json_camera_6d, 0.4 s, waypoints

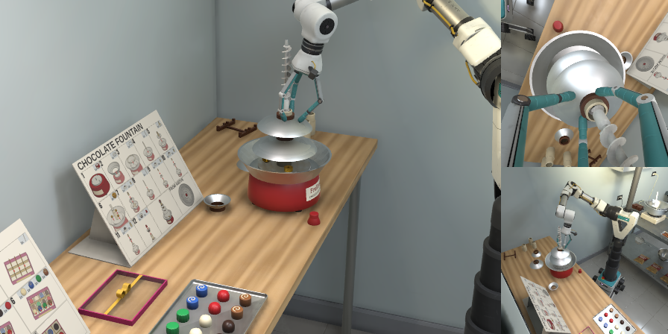R 120 -147 2274, -23 84 49, -89 -38 24, 45, tips 0 -24 198, 28 12 199, -28 13 199. Base. Camera 1078, 0 -91 -42
{"arm": {"position": [0.120, -0.147, 2.274], "rotation": [-0.386, 0.381, -0.840, -0.895, -0.377, 0.240], "gripper": 0.045, "thumb": [0.000, -0.024, 0.198], "index": [0.028, 0.012, 0.199], "middle": [-0.028, 0.013, 0.199]}, "base": [0.000, 0.000, 0.000]}

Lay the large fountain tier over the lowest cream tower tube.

{"arm": {"position": [0.120, -0.147, 2.274], "rotation": [-0.386, 0.382, -0.840, -0.894, -0.378, 0.239], "gripper": 0.068, "thumb": [0.000, -0.041, 0.199], "index": [0.036, 0.021, 0.199], "middle": [-0.035, 0.021, 0.199]}, "base": [0.000, 0.000, 0.000]}
